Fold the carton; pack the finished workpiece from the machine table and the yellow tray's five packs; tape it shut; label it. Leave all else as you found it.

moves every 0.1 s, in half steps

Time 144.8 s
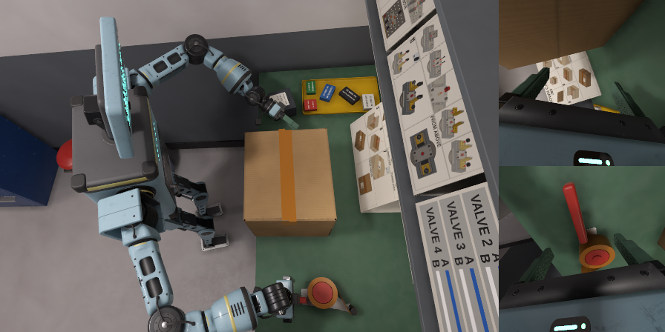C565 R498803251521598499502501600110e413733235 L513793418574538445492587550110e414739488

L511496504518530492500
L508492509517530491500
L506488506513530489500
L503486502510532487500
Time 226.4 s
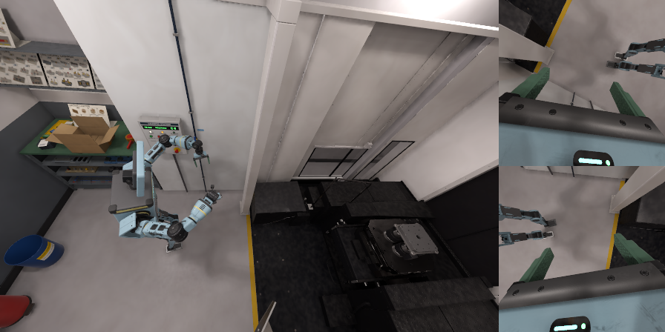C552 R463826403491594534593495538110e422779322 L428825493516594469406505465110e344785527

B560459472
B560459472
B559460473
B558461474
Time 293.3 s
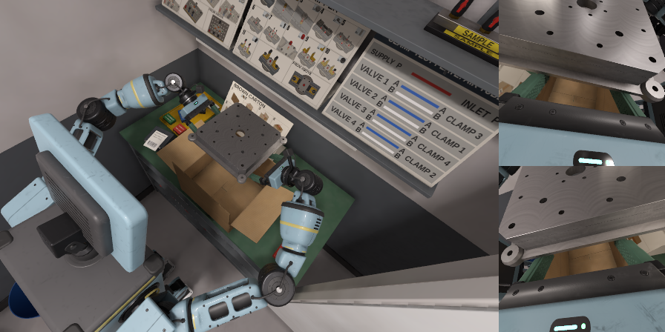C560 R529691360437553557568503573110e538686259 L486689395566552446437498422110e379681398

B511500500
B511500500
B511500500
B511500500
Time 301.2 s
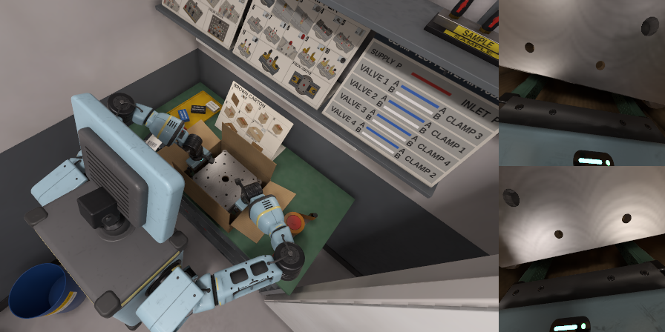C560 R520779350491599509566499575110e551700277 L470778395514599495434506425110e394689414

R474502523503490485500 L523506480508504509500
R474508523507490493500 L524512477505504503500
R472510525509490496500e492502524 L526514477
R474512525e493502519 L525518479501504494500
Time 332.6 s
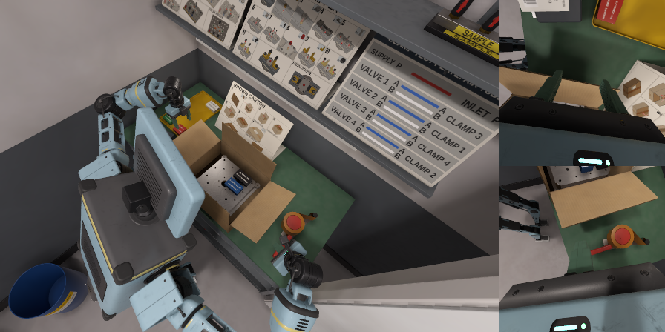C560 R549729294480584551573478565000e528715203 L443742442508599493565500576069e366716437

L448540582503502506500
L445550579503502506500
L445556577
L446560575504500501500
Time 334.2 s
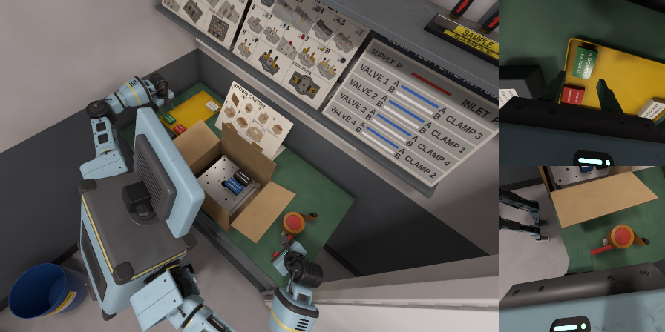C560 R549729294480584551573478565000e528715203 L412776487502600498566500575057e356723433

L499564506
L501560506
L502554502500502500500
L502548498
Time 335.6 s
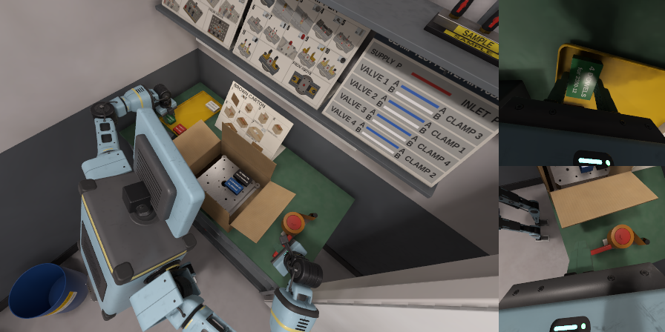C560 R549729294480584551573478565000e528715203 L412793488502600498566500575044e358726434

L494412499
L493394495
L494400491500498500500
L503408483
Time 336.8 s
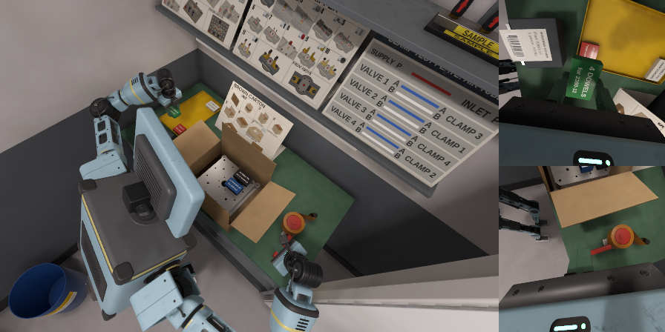C560 R549729294480584551573478565000e528715203 L429748463502600498566500575044e361720436

L559466422e535484514
L557472421e539486513
L556478417498500500500e543488513
L554480413e545486512
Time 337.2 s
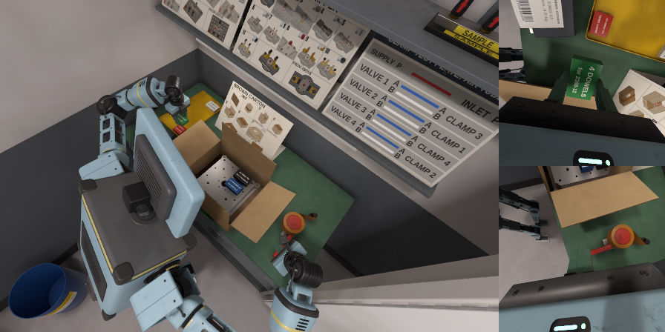C560 R549729294480584551573478565000e528714203 L442742445502600498565500576044e369717438

L551486412e546488510
L551494412e550488509
L556500413
L559512418
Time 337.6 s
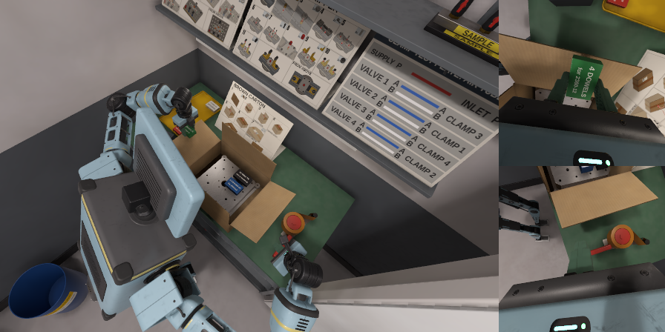C560 R549729294480584551573478565000e528714203 L453740426502600498565500576044e381714440

L564520424
L568526427498498498500
L569532429e579496496
L567540433
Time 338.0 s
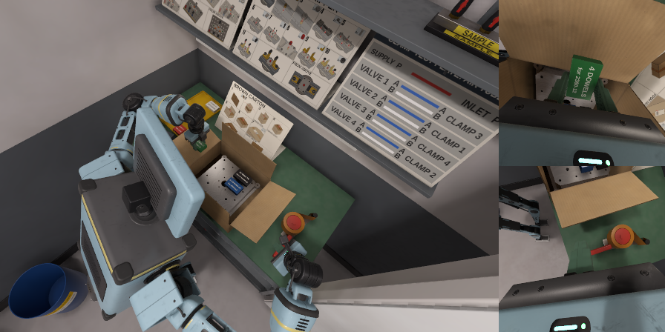C560 R549729294480584551573478565000e528714203 L467746410502600497565501576044e398714441

L566544437
L567550441
L565554444
L558556449
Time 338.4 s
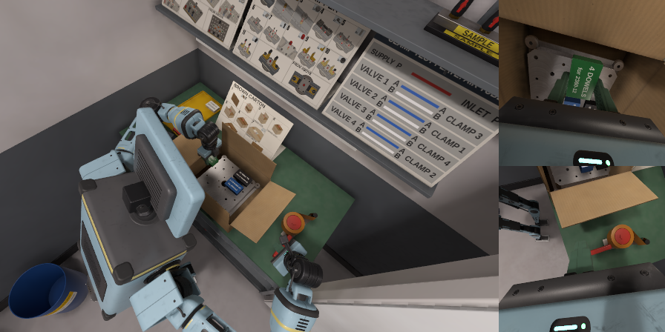C560 R549729294480584551573478565000e528715203 L480755398502600497565501576044e415717438

L551556456
L539554469
L526550477e527516489
L518548485
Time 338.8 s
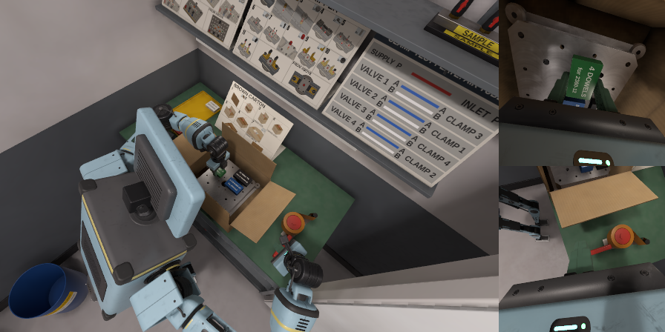C560 R549729294480584551573478565000e528715203 L490769389502600497565501576044e425722434

L512542490
L505526495
L502508500
hold
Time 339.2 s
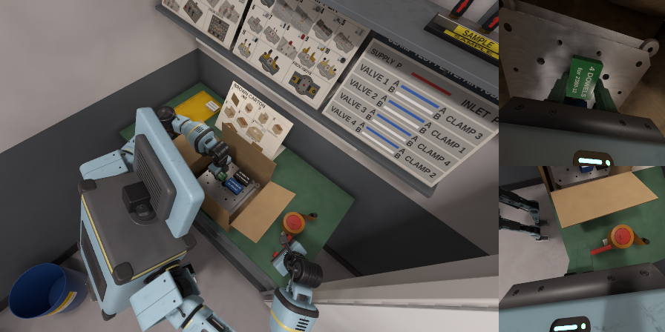C560 R549729294480584551573478565000e528714203 L492774388502600497565501576044e427724433

hold
L500504500502500500511
hold
hold
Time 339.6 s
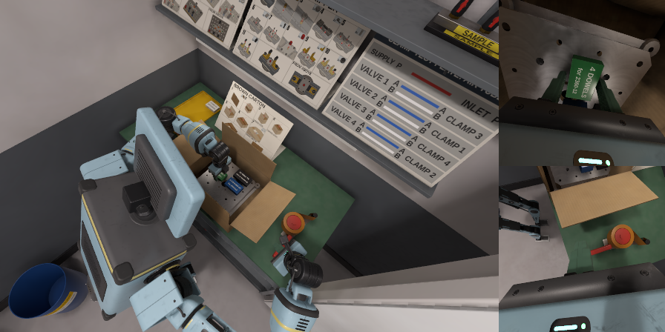C560 R549729294480584551573478565000e528715203 L492774387502600498565500576055e427725433

hold
L498494502
L490466510
L477436520
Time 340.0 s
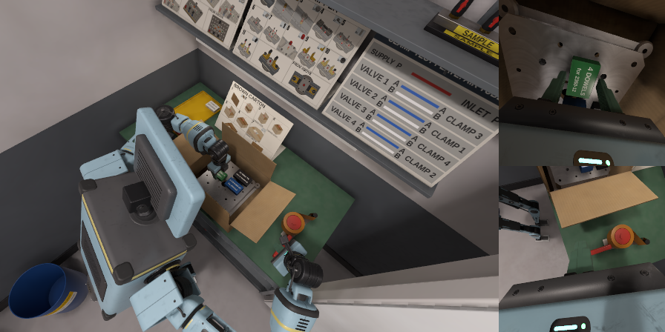C560 R549729294480584551573478565000e528715203 L491772388502600498565500576055e426723434

L463424531
L452430539498500500500
L445438546
L438442554
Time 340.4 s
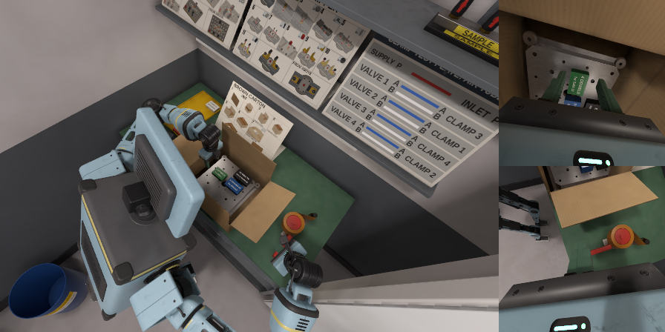C560 R549729294480584551573478565000e528715203 L480755398503600497565500576055e415717438

L434446561
L430452563
L430458565e416484509
L429464569
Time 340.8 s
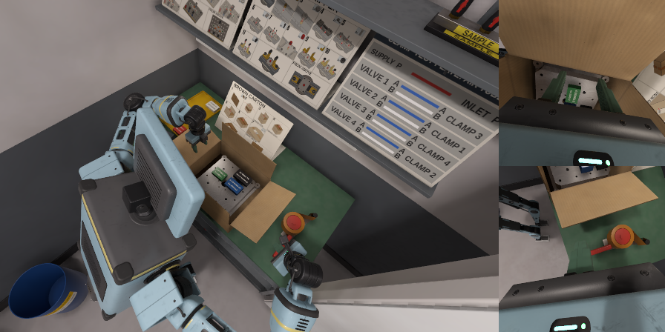C560 R549729294480584551573478565000e528715203 L465745412503600497565500576055e397714441

L430470573
L432476575500502502527
L437486580
L442494585
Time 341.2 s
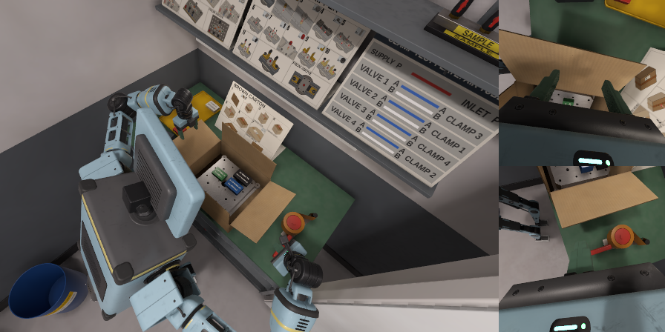C560 R549729294480584551573478565000e528715203 L451740429503600497565500576082e380715440

L446504587
L448514586
L454530583
L459542578
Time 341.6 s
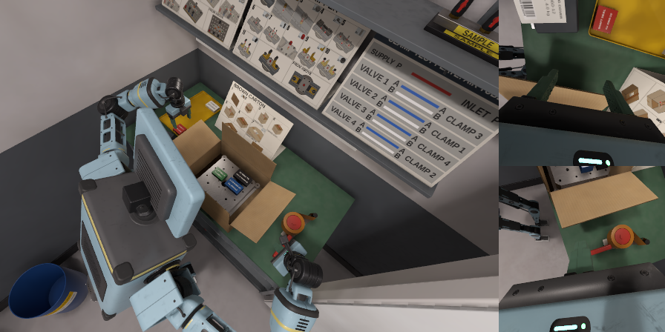C560 R549729294480584551573478565000e528715203 L441743445502600497565501576082e369718438

L466558571502502500500
L469568564
L472578558
L473584556502500502500
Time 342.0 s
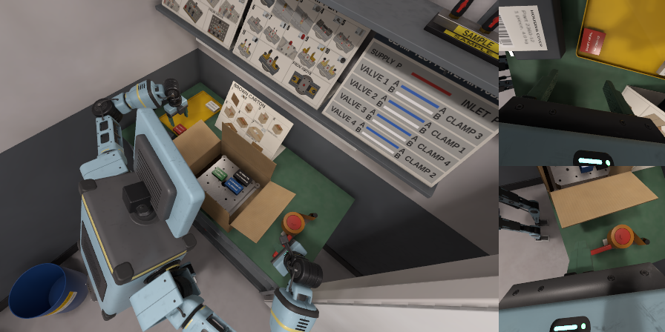C560 R549729294480584551573478565000e528715203 L434760461503600497566500575082e362722436

L474584557
L475578553
L484550533
L494518511500502500500
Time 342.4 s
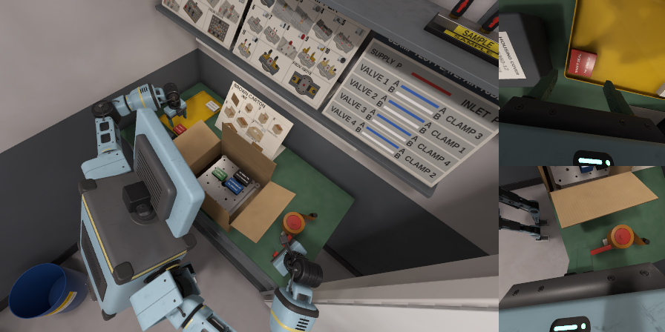C560 R549729294480584551573478565000e528715203 L430774470502600497566500575082e360724435

hold
hold
hold
hold
L500500500500514500488
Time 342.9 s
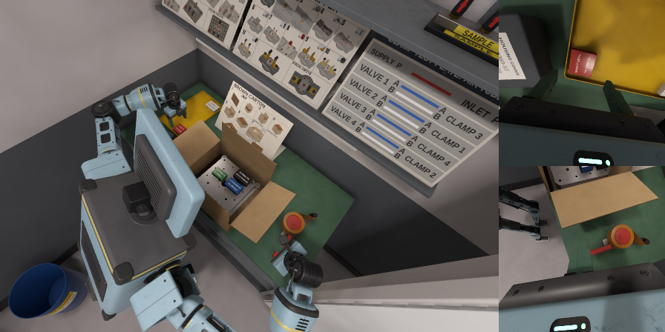C560 R549729294480584551573478565000e528715203 L430774470502600497567500574082e360724435

L500500500500530500500
L500500498500536500500
L500500498500536500500
L498500500500536500500e500494502
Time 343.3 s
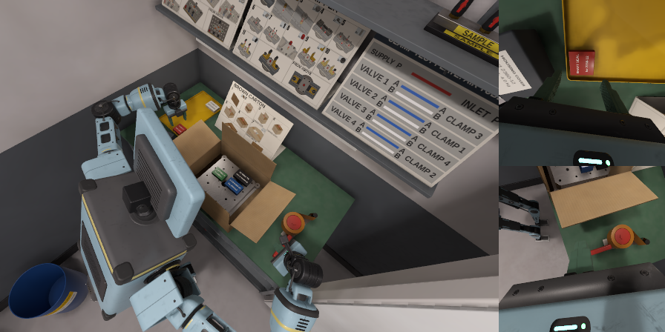C560 R549729294480584551573478565000e528715203 L430773470502600497581500559070e360724435

L498502500500536500500
L498500500500534500500
L498502500500534502500
L498500500500536500500
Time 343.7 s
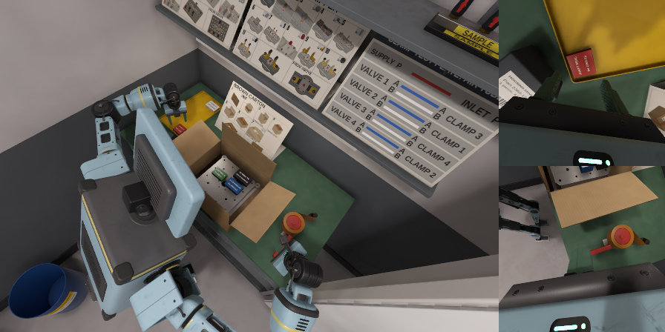C560 R549729294480584551573478565000e528715203 L429774470501600497595500532070e360724435

L500500500500536500500
L498500500500536500500
L498502500500534500500
L498502500500534500500
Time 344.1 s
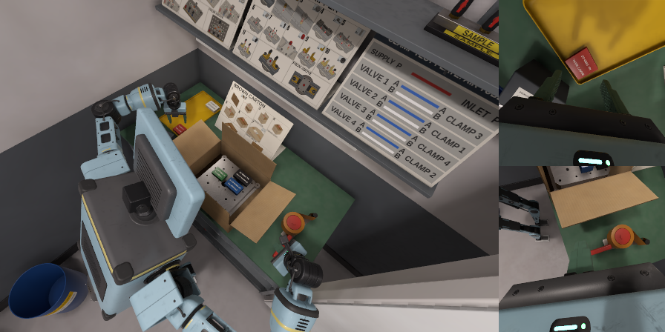C560 R549729294480584551573478565000e528715203 L429774470500600497600500509070e360724435

L500500500500536500500
L500500500498536502500
L498500500500536502500
L498500500500534500500
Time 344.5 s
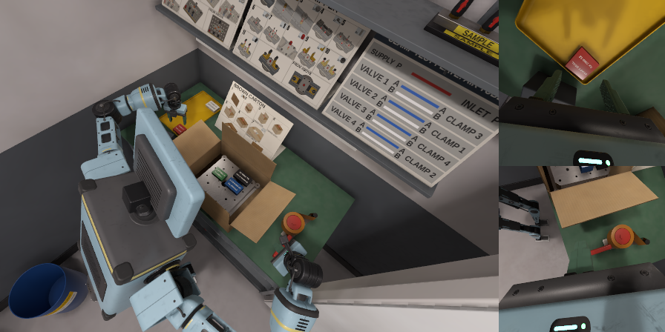C560 R549729294480584551573478565000e528715203 L429774470499600496598501482070e361724436

L498500498500534500500
L498500498500536500500
L498502500500536500500
L498506500498532500500
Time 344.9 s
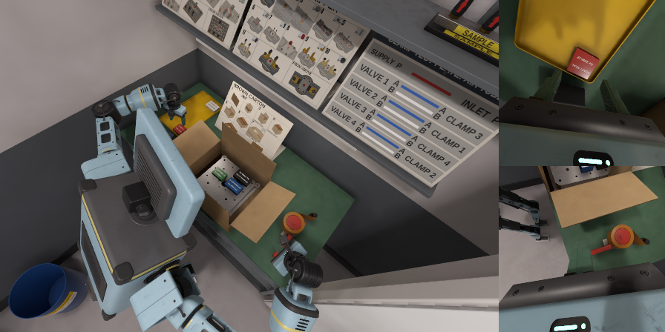C560 R549729294480584551573478565000e528715203 L428774470498600497588500453070e360724436

L500512500498530500500
L500526500500524500500
L500540502500518500500
L498550502500512500500
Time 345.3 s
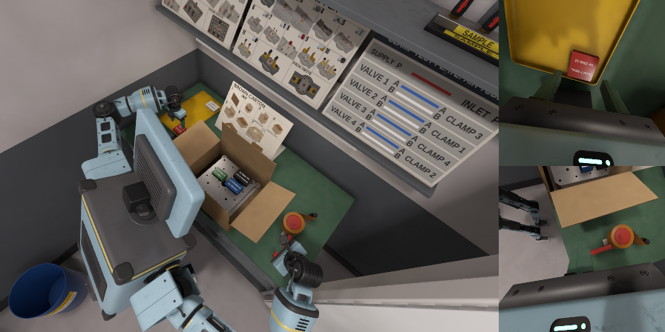C560 R549729294480584551573478565000e528715203 L428779470498600497578500438070e361725436

L498558500
L498560498502502500500
L497554496
L497532496
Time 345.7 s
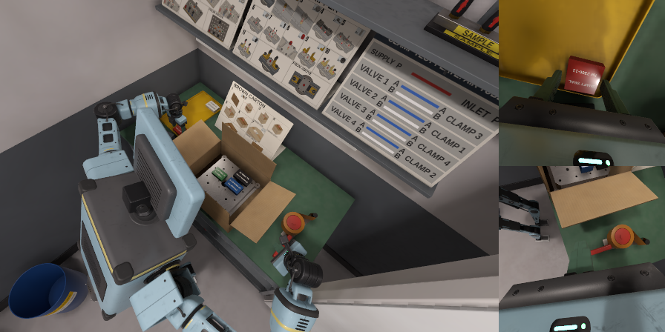C560 R549729294480584551573478565000e528715203 L428792469498600497576500435070e361727436

L500510498500500500500
L500500500
L500500500500500500476
hold
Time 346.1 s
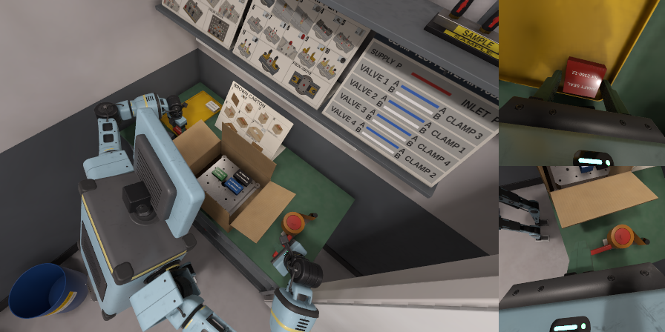C560 R549729294480584551573478565000e528715203 L428793469498600497576500435070e361728436

hold
hold
hold
hold
L502456502500496500500e500486502
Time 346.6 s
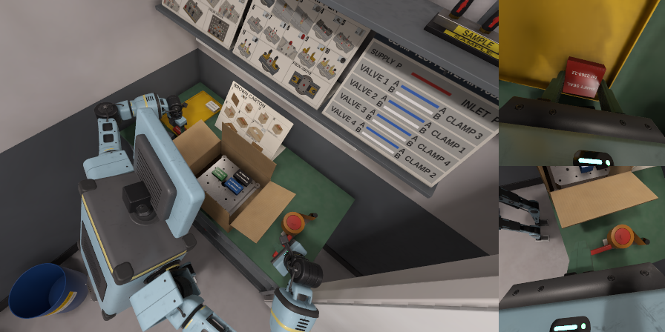C560 R549729294480584551573478565000e528715203 L428793469498600497576500435056e361728435

L504412499500492500500
L501394494500484500500
L498400488500478500500
L497406484500472500500
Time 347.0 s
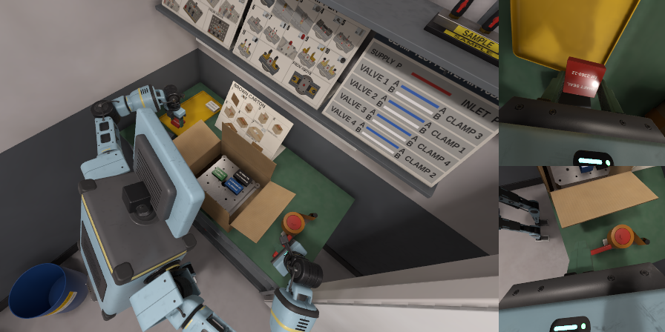C560 R549729294480584551573478565000e528714203 L428773468498600498583500444056e359724435

L498414476498468500500
L504426465498466500500
L510438455500466500500
L516450451500464500500
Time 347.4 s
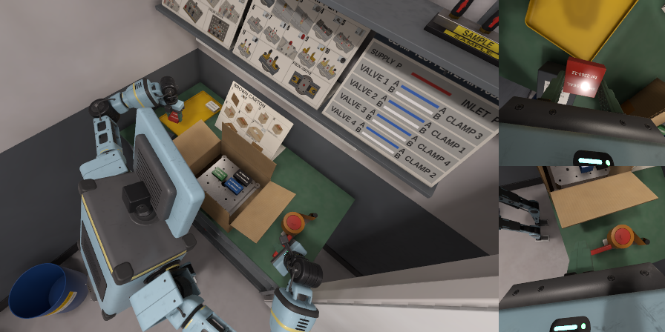C560 R549729294480584551573478565000e528714203 L428758462499600497593500463056e359721435

L517456446498464500500
L518458444498464500500
L520458444500464498500
L520462442500464498500
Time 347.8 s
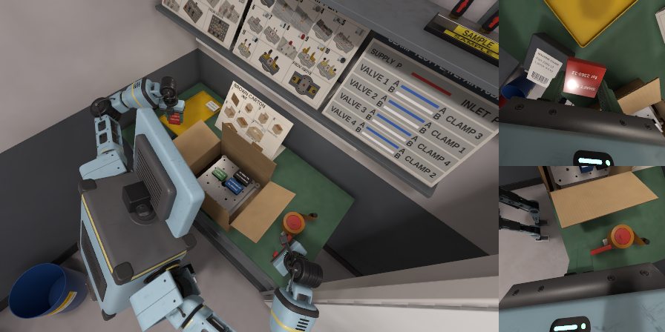C560 R549729294480584551573478565000e528714203 L431748451499600497599500489056e361720436

Re498500500 L520466442498464500500e513484504
L519476438498464500500
L521484435500464500500
L520490431500464500500
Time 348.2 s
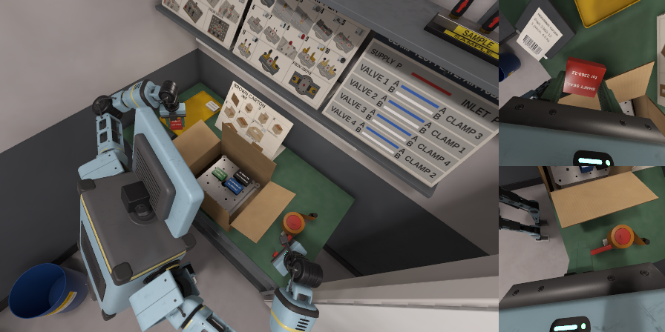C560 R549729294480584551573478565000e528714203 L435742437500600497599500516056e365717437

L520490431498462498500
L520494431498462498500
L522496431498464500500
L528498428500466500500
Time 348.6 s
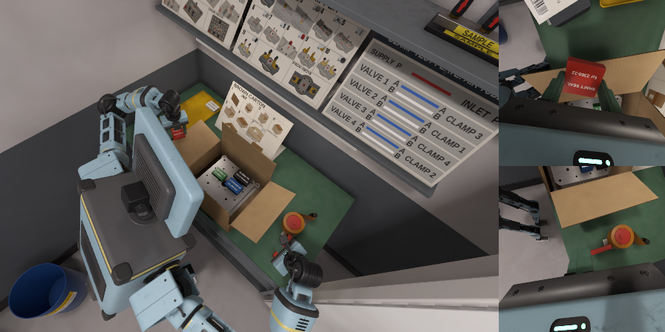C560 R549729294480584551573478565000e528714203 L440740421501600497589500546056e370716438

Re498500500 L534504429500468498500e544482508
L544512427498470498500e556480508
Re498500500 L552520428498472500500e570484508
L560528428500474500500e586490505
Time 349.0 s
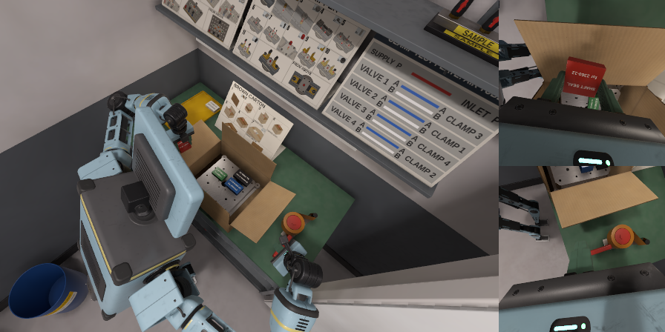C560 R549729294480584551573478565000e528714203 L449742405502600497576500565056e383712440

L566534427500478498500e592492502
L567538431500482498500e593498496
L566542435500486498500e590502492
L566550437498492500500e593508486
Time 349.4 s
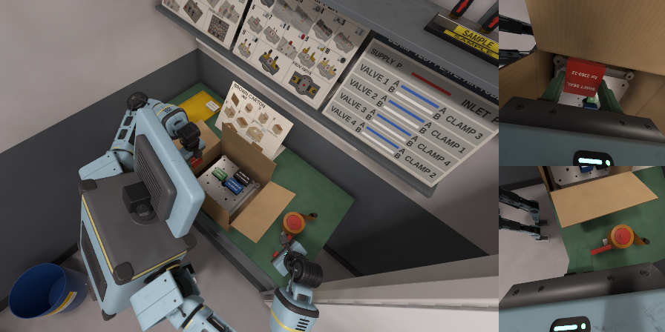C560 R549729294480584551573478565000e528715204 L463751390502600498566500575056e404712440

L563556442498496500500e590514480
L560558449
L551558456
L541554466
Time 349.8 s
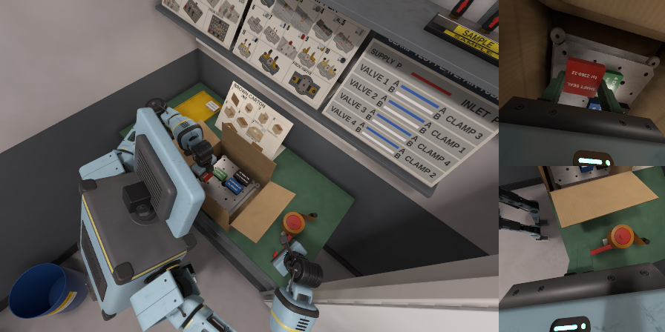C560 R549729294480584551573478565000e528715204 L475761380502600498565501576056e421716435

L528552477
L518548487
L511542492
L505526495
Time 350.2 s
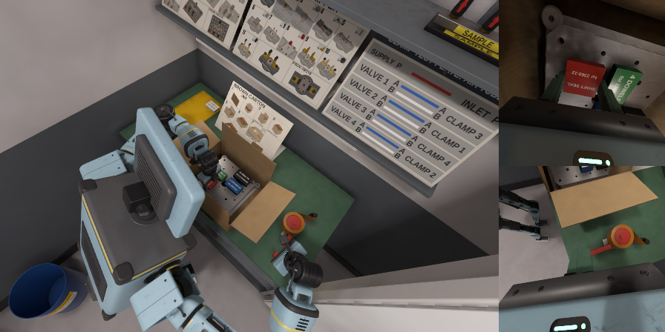C560 R549729294480584551573478565000e528715204 L481773375502600497565501576056e427721433

hold
hold
L500502500500500500512
hold
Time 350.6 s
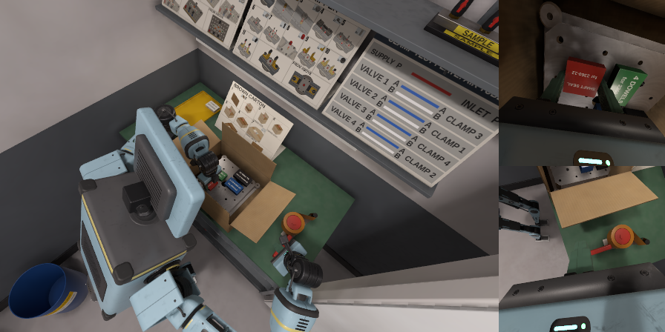C560 R549729294480584551573478565000e528715204 L481774374502600497565501576057e427722433

hold
hold
L497484505
L490456510
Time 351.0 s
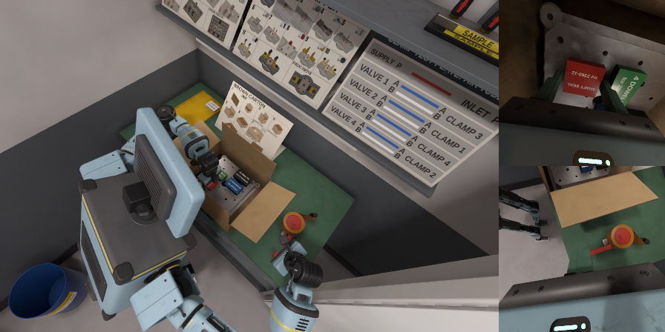C560 R549729294480584551573478565000e528715204 L481774375502600497565501576068e427721433

L482436515e477462508
L477432518e471460509
L470434524e463462511
L466436528500500500500e457468512
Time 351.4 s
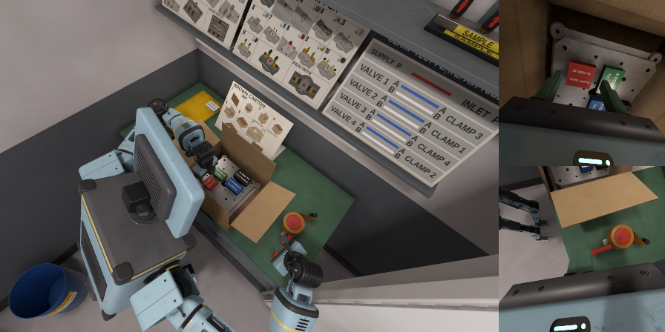C560 R549729294480584551573478565000e528715203 L476761378502600498565500576068e421714435

L463434533
L461434533
L468450526
L484476513
